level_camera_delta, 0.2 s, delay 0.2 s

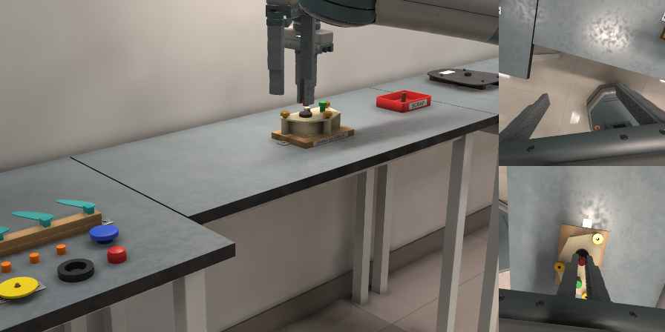R 130 391 1599, 0 100 0, -65 0 76, 14. L 75 262 1216, 0 100 0, 44 0 90, 128. Camera 491, 0 33 94, 100 1 0

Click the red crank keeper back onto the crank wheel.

R500506499500500500487 L500500500500500500500
